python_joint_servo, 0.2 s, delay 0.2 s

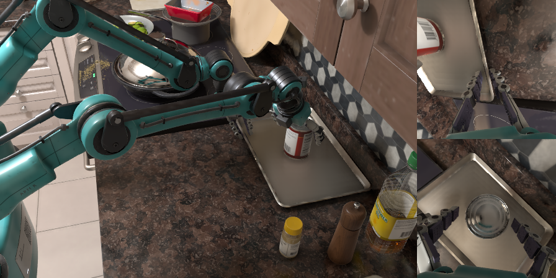R joints -15 73 97 10 62 159, 877 86 80, 42 28 -87, 55 -84 0, 116. L joints 2 50 127 1 71 89, 749 196 23, 33 0 -95, -95 -1 -33, 22. Torso joints 194. Camera 395 -735 828, 19 74 -65, 97 -25 0
right.servo_j([-0.257, 1.274, 1.684, 0.182, 1.077, 2.771])
right.gripper.move(0.116)
left.servo_j([0.028, 0.875, 2.218, 0.010, 1.235, 1.549])
left.gripper.move(0.022)
torso.move(0.194)

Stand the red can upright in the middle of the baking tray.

right.servo_j([-0.241, 1.016, 1.754, 0.191, 1.080, 2.753])
left.servo_j([0.029, 0.878, 2.223, 0.005, 1.232, 1.553])
left.gripper.move(0.024)
